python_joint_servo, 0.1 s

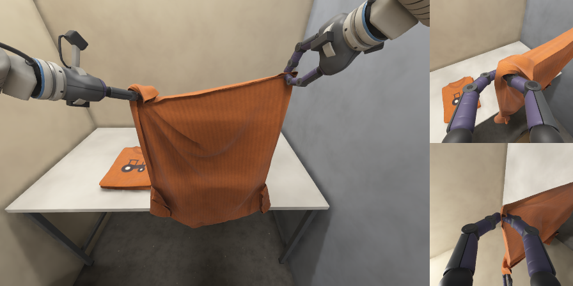R joints 134 38 -85 104 -80 -4 -26, 509 -205 1407, 80 20 -56, -57 0 -82, 0, tips 0 -7 147, 0 8 148. L joints 135 51 -104 119 -46 -10 -135, 508 176 1358, 78 -45 -43, -50 -87 0, 0, tips 0 7 147, 0 -10 148. Torso joints 610. Base. Head -3 35. Camera 104 -4 1496, 81 -4 -58, -5 -100 0
right.servo_j([2.340, 0.666, -1.478, 1.817, -1.392, -0.075, -0.450])
right.gripper.move(0.000)
right.move_thumb(0.000, -0.007, 0.147)
right.move_index(0.000, 0.008, 0.148)
left.servo_j([2.349, 0.883, -1.810, 2.076, -0.811, -0.170, -2.353])
left.gripper.move(0.000)
left.move_thumb(0.000, 0.007, 0.147)
left.move_index(0.000, -0.010, 0.148)
torso.move(0.610)
base.move(0.000, 0.000, 0.000)
head.move(-0.052, 0.619)

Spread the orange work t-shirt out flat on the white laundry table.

right.servo_j([2.338, 0.663, -1.457, 1.807, -1.411, -0.074, -0.458])
right.move_thumb(0.000, 0.029, 0.120)
right.move_index(0.000, -0.041, 0.105)
left.servo_j([2.341, 0.883, -1.777, 2.071, -0.836, -0.163, -2.352])
left.move_thumb(0.000, -0.030, 0.121)
left.move_index(0.000, 0.040, 0.106)
torso.move(0.586)
head.move(-0.053, 0.618)
